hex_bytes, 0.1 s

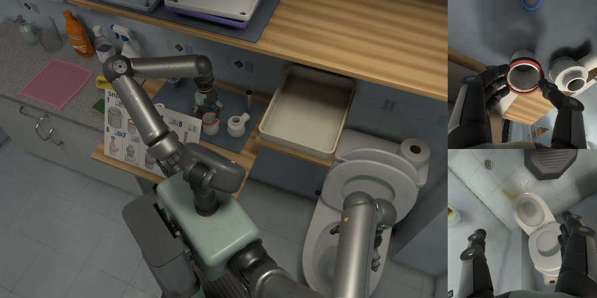R 345 1111 377, 0 100 0, -56 0 83, 126, tips 0 -75 145, 23 74 147, 0 74 147, -23 74 147. L -118 1236 990, 1 100 -9, 100 -1 3, 54, tips 0 37 145, 23 -30 147, 0 -35 146, -23 -30 146. Base. Camera 1339, -4 83 55, 100 4 0

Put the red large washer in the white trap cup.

8008008008008008000008008008008008008008008008008008008007F880280E802863800B15800800800800800800800800800800800800800800800
